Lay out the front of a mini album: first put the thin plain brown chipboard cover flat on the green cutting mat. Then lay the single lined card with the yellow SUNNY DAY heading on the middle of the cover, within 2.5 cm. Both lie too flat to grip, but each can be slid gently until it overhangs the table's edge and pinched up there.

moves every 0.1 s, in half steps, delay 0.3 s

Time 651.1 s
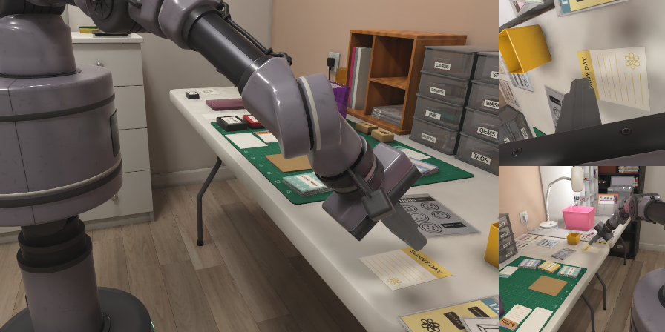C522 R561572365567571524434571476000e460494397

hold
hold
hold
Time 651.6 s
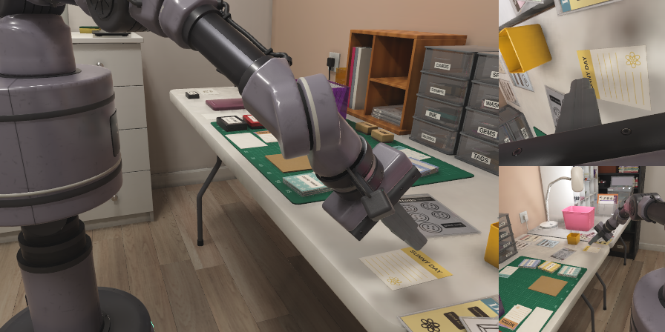C522 R561572365567571524434571476000e460494397

R502532501
R501534502
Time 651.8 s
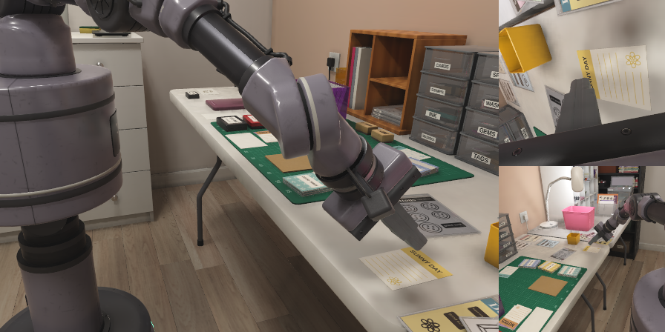C522 R561573365567571524434571476000e460496397

R500526500
R500514500
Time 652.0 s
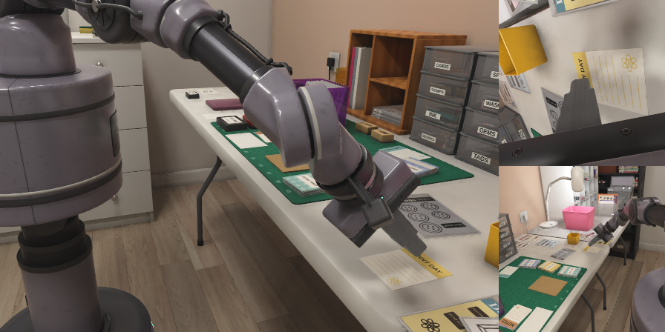C522 R562577366566571524434571476000e459501398

R496506499
R487506499
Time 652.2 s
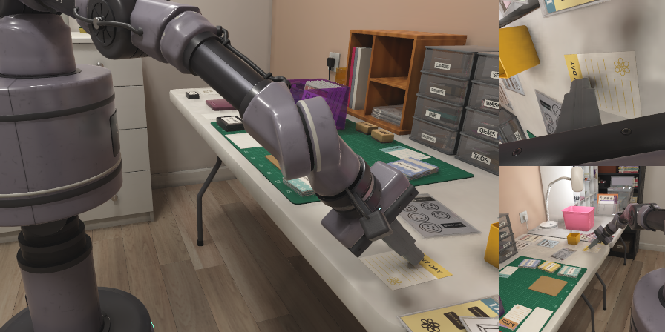C522 R562580366566571524434571476000e459505398

R473504501
R459506502
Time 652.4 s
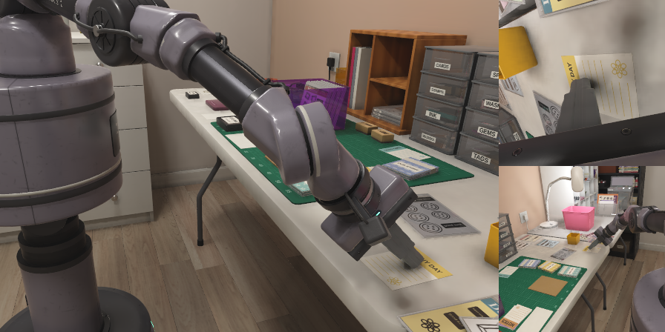C522 R561580366567570524434571476000e459505398

R452506504
R448506506
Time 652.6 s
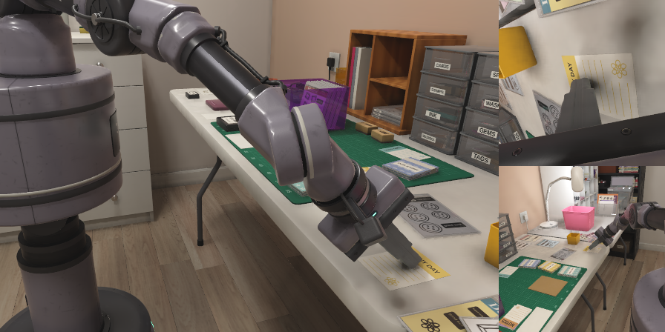C522 R559580366568570524435572476000e459498396

R446504508
R446506508
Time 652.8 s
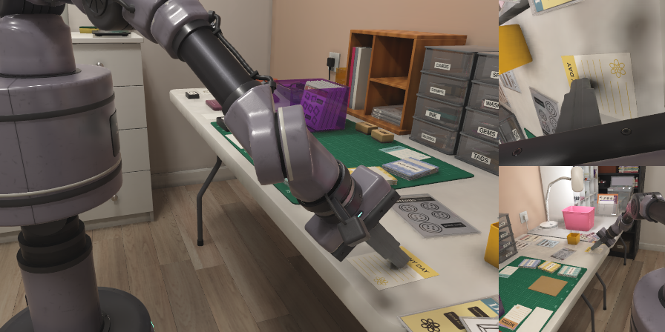C522 R554580366568570524435572476000e458490395

R450506507
R454506506
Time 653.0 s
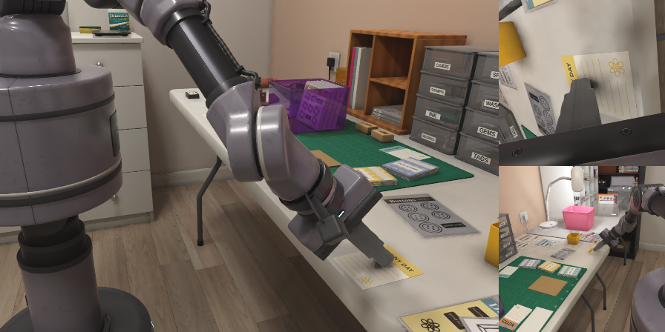C522 R548580366568570524435572476000e457483394

R466506505
R476504504
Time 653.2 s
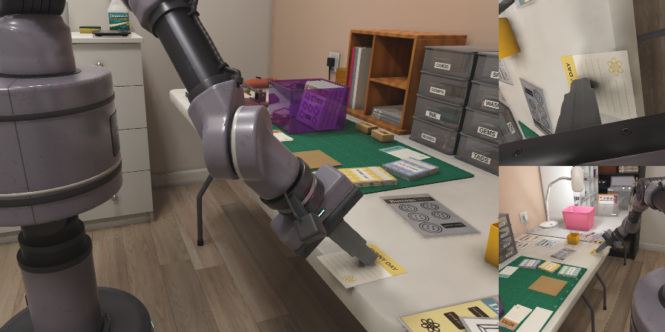C522 R543580367568570524435572476000e455479393

R486496504503498497500
R490486501506498490500
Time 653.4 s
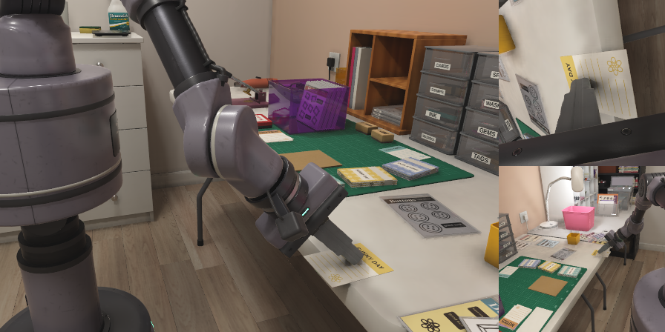C522 R539580367568570524435572476000e454476392

R486480495509498479500
R477480492511500472500
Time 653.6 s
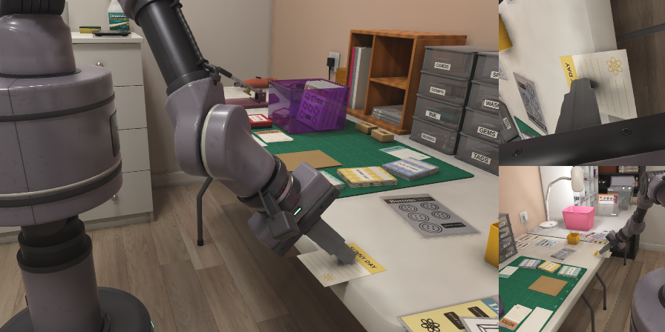C522 R538580368568569525435573476000e453476391

R468486488512500468500
R463492485512498466500
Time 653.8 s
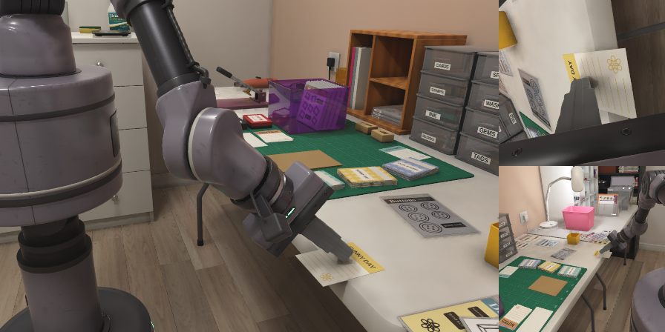C522 R536577367573563527441578478000e451476389

R462494483514500465500
R462494483514500465500
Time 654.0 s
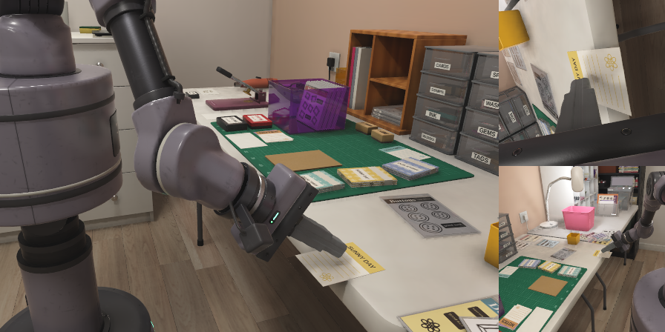C522 R533576366580553529450585482000e447478386

R463498487514500465500
R468506488514500465530
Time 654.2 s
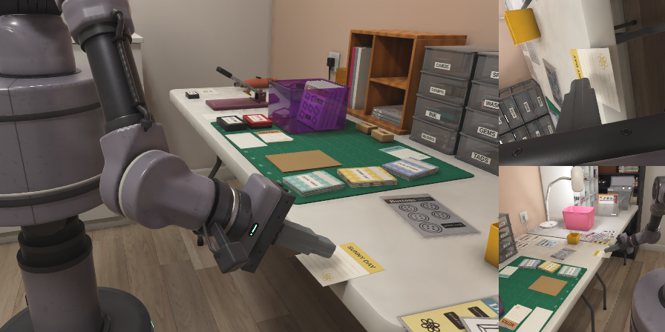C522 R529575364585541532461591486000e443483382

R479520491512500466500
R488530495512500466500
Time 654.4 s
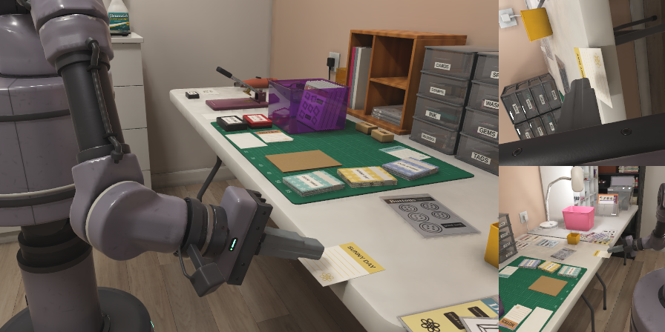C522 R525575363590529533473596490000e439490379

R493528498511500472500
R496520499507500480500
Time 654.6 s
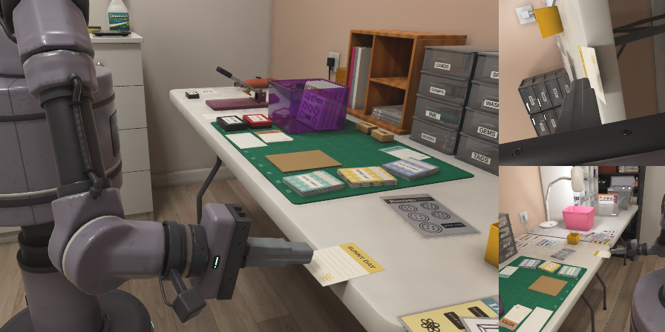C522 R522577362592516534485599494000e436501378

R496512501503502489500
hold
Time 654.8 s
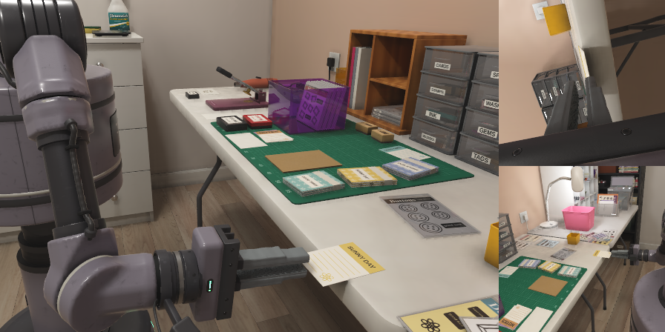C522 R521580361593505535495600499030e434514380

hold
hold
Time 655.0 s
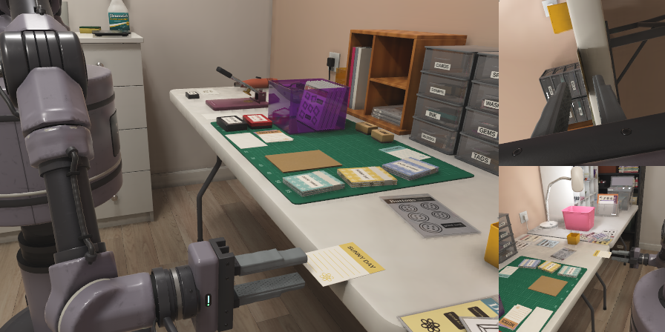C522 R521581361594501535500600500030e433519382

hold
hold
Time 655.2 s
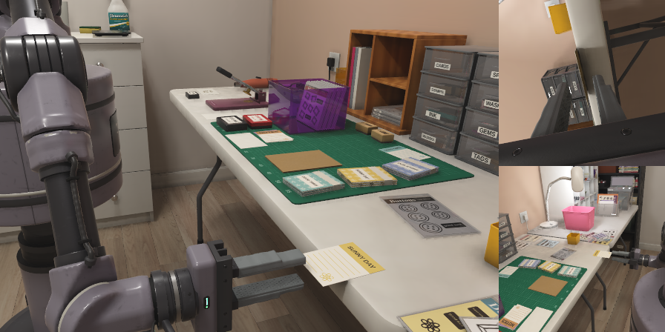C522 R521581361594500535500600500030e433520382

R499500498
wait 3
R509500502500498500500
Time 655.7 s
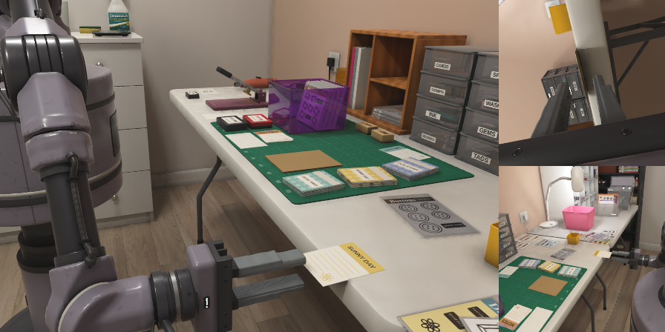C522 R521581361594500535500600500030e433520382

R520498505
R534500510500498500500
R540502512500496500500
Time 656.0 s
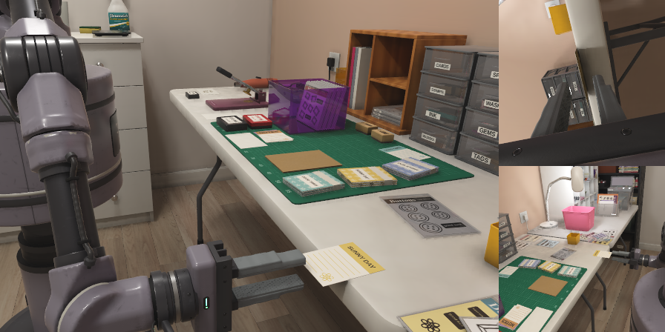C522 R521581361594500535500600500030e433520382

R534500510500496500500
R523500508
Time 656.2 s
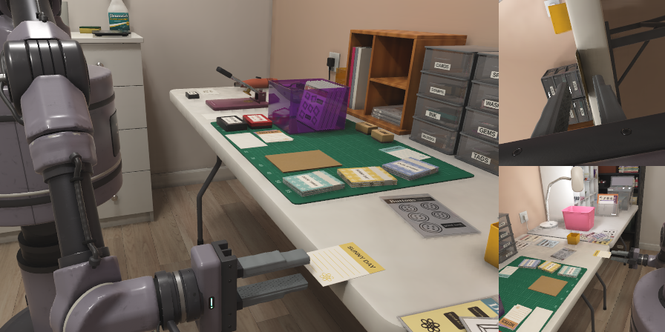C522 R524581362593500536500600500030e434522384

R511502503
hold
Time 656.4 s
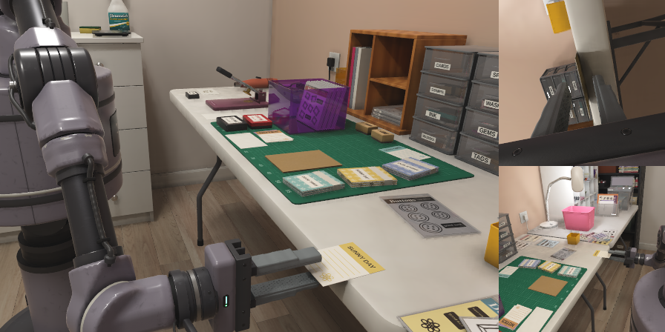C522 R528581363592500538500600500030e435526387

R502500499
R502500499500500500470
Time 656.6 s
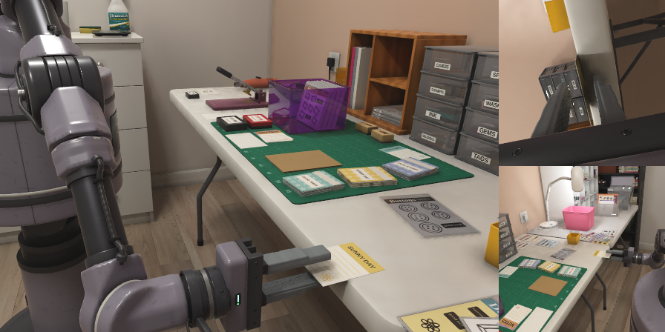C522 R530581364592500538500600500030e436527387

hold
hold
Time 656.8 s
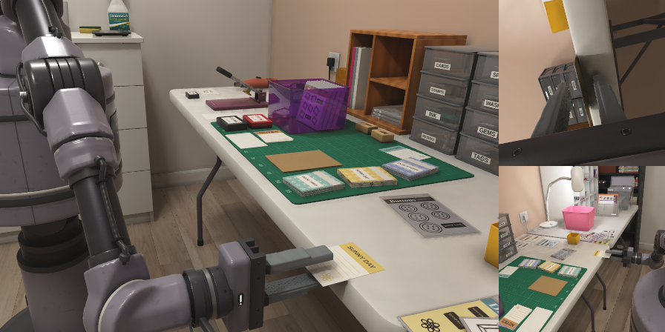C522 R530581364592500538500600500030e436527388

hold
hold
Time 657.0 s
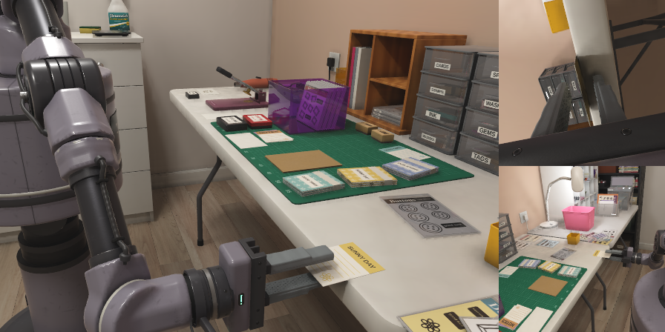C522 R531581364592500538500600500030e436528388

hold
hold
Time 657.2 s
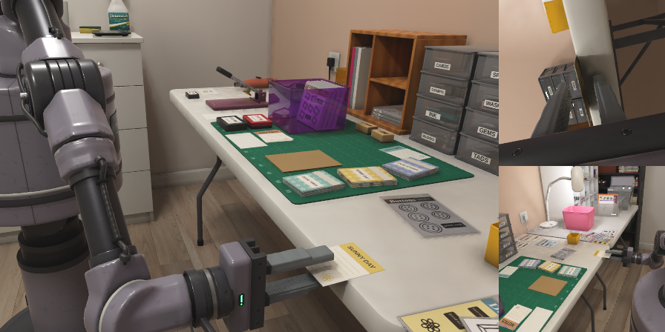C522 R531581364592500538500600500016e436528388

hold
R501490502
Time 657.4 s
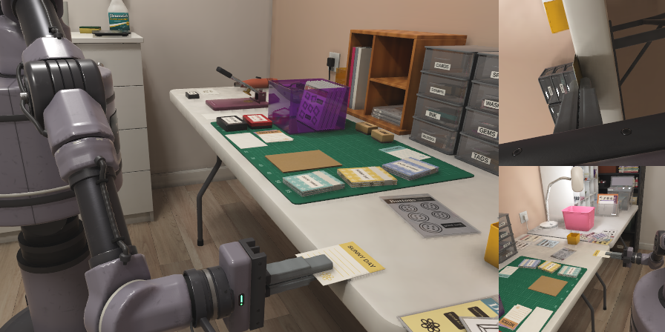C522 R531581364592500538500600500000e436528388

R500480506499500502500
R503466518498500507500
R505454534497500511500
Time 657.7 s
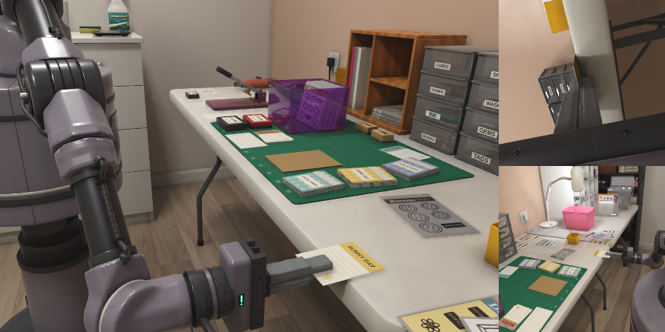C522 R531581364592500538500600500000e436526387

R510450553495498514500
R513450571493498514500
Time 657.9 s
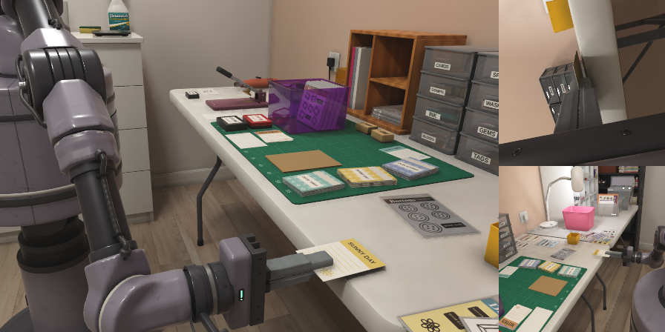C522 R531579365593502537499600499000e439515384

R516452585494498516500
R514456593494498516500
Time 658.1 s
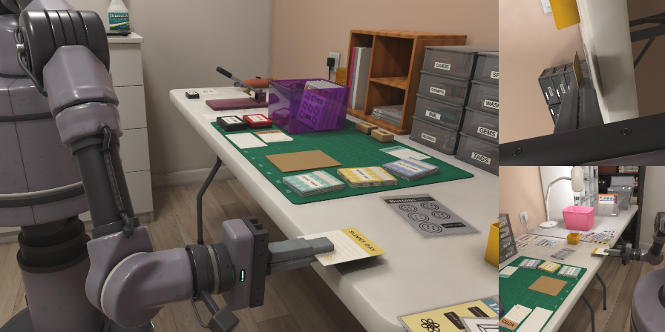C522 R531573369593506537494600498000e443500383

R511468596495498514500
R508480599495498514500
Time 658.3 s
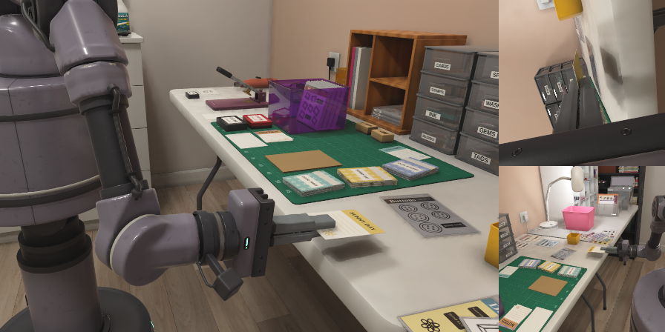C522 R533568378593512536489599496001e448486385

R504492602495498512500
R501500605497500511500
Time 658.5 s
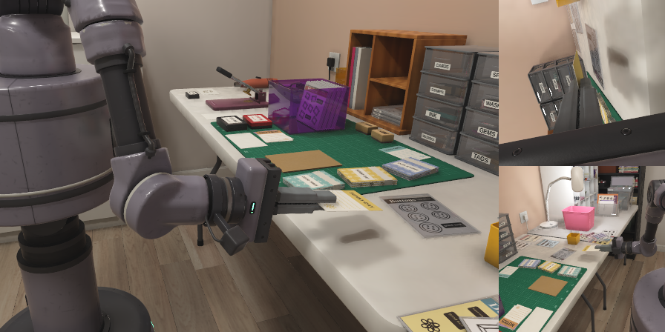C522 R534563388592518535483598494001e451476390

R499504606497500511500
R499506606497498511500
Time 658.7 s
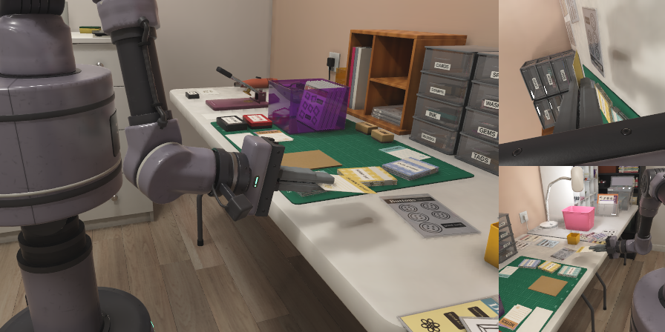C522 R535562399591524534478597492001e455469395

R498506604497500511500
R498506604497500511500
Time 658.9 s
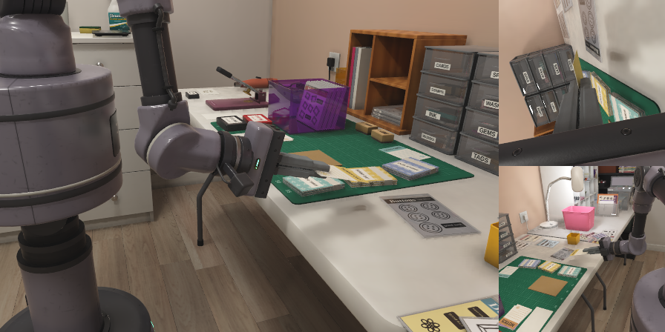C522 R535562410590528533474596491000e459464402

R497504606496500509500
R496504604496500509500
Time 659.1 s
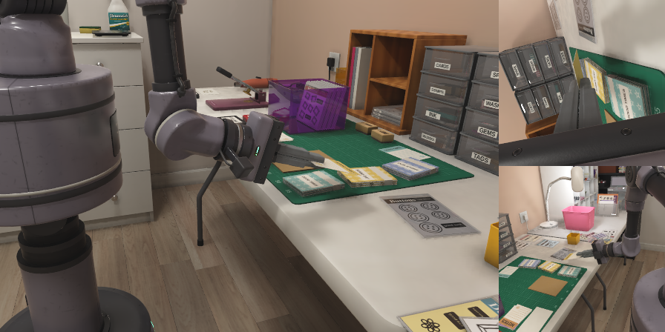C522 R535562422589532533470595489000e463461410

R497508600496500509500
R496512596496500509500
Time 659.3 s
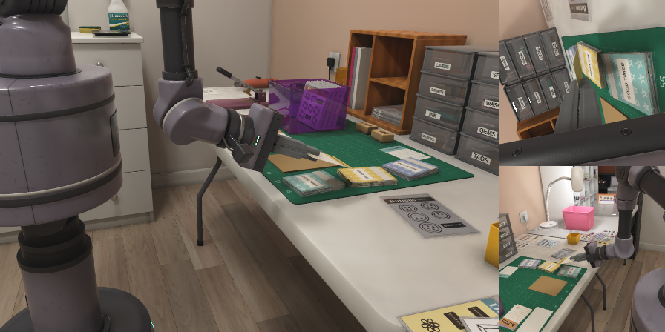C522 R535563434587536532466593488000e467459419

R492514587498500507500
R491516575499500504500
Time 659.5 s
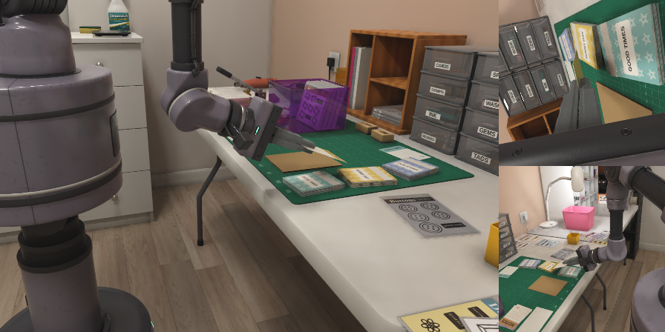C522 R534564445586540531462592486000e470457429

R493514552
R496510532499500502500
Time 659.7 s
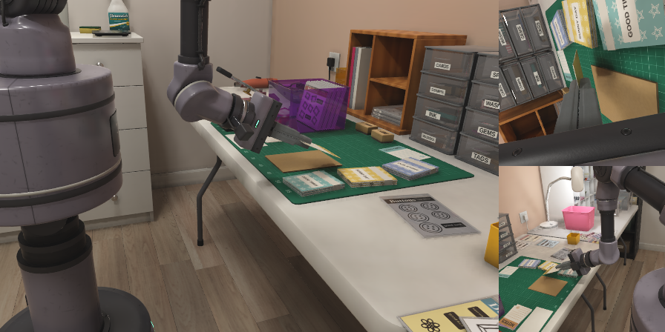C522 R534565456585543530459590485000e472456438

R498504515
R499500504
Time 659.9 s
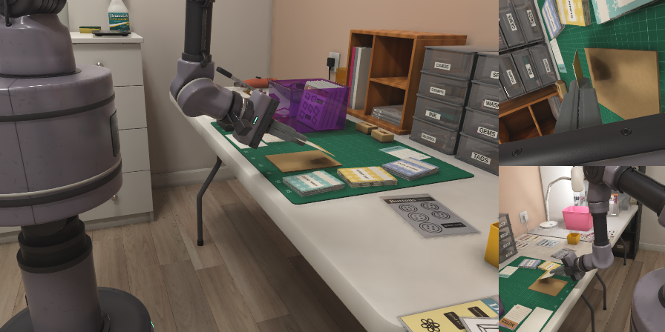C522 R533567463584545530458589485000e474457443

hold
hold
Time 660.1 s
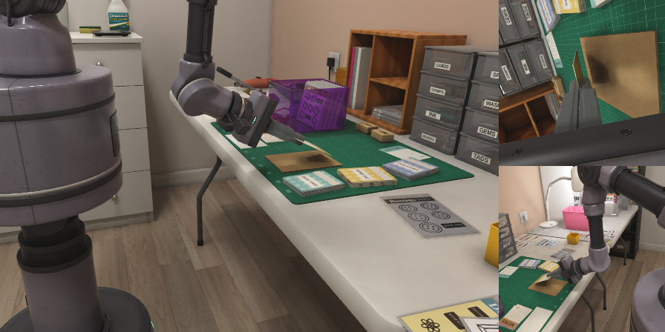C522 R532568466584546530457589484000e474457446

R499508498
R499516498
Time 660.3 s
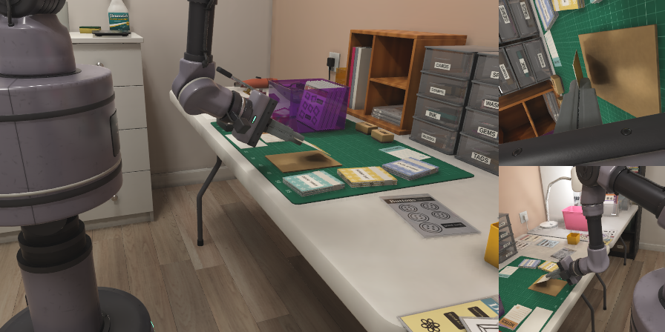C522 R532568466584546530457589485000e474457446

R499518498
R499516498500500500520
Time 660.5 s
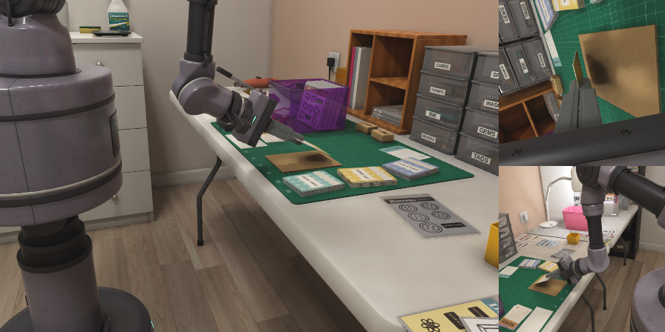C522 R532568466584546530457589485000e474458445

R499510498
R499504498
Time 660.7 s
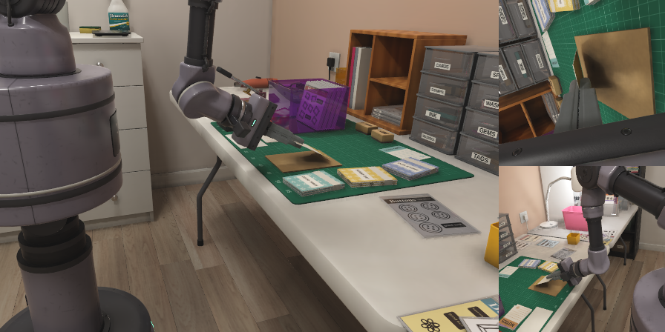C522 R532570466584545530457589485000e475460445

hold
hold
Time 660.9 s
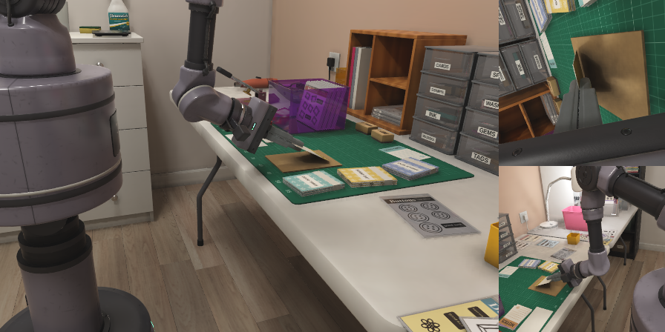C522 R532572465584546530457589485011e475461445

hold
R488506495498500507500
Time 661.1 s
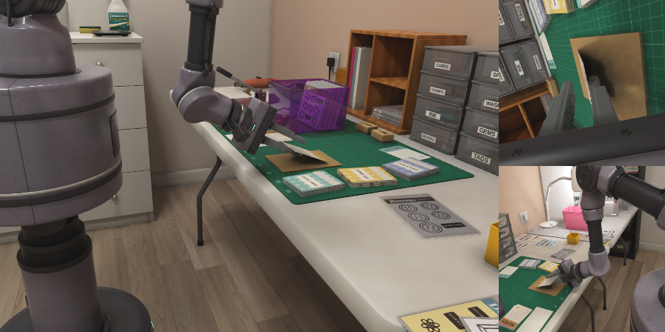C522 R532572465584546530457589485020e475461445

R475512490495500514500
R464514489494500518500
R462514487494500516500
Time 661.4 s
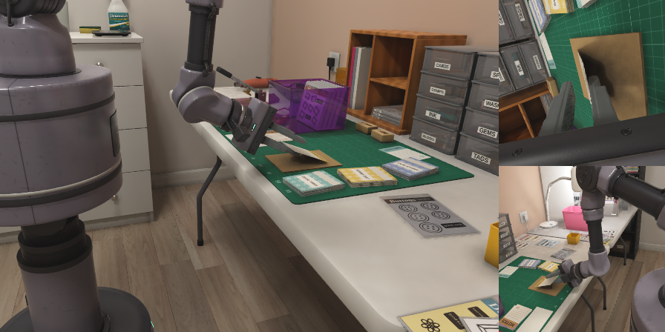C522 R531572465583547530455588484020e475460445

R463510487496500509500
R470502489499500504500
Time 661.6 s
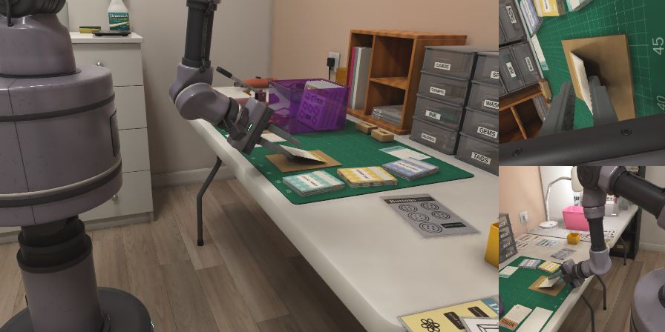C522 R527574464580553529450585482020e474458444

R484482494
R496460493500498500540
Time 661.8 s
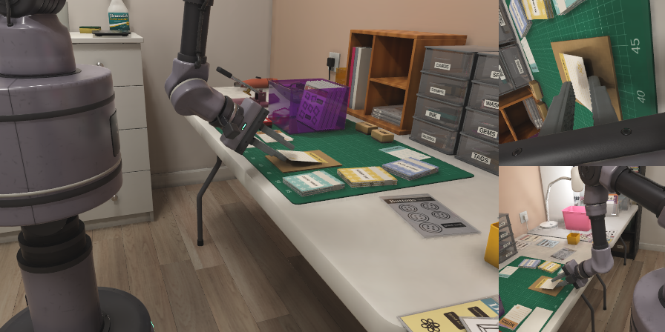C522 R523575462578557528447582481020e474457443

R506434484501492498540
R512416474501486498540
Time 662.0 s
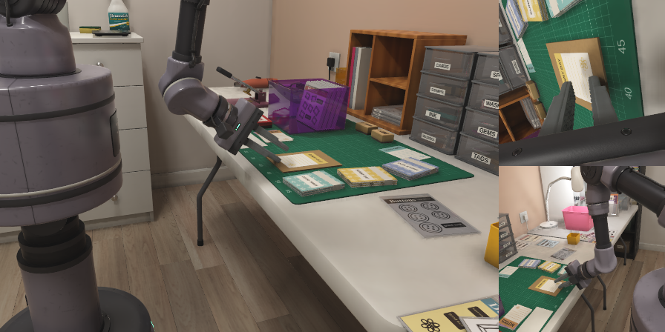C522 R521573461577557528446582481020e473455442

R513424472501486498540
R510444477501488498540
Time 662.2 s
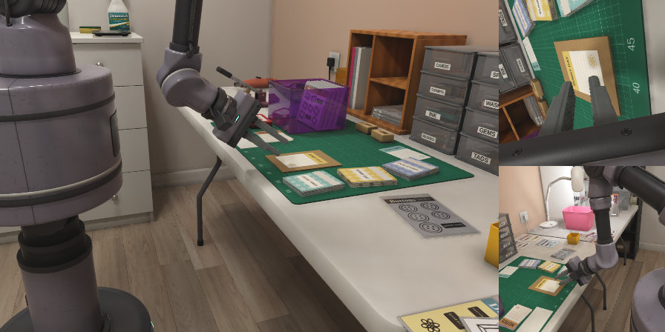C522 R521566460577556530447583480020e469448439

R507470488
R503490495
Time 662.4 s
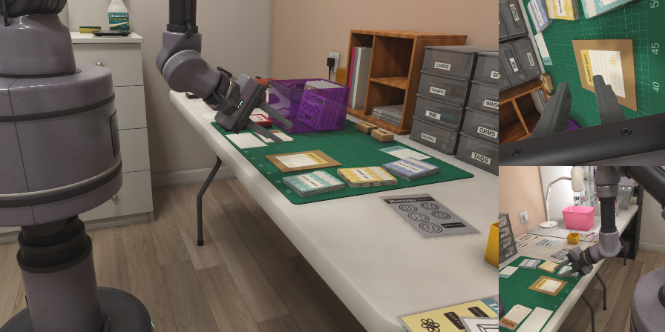C522 R523558457576556534449583477051e463440436

hold
hold
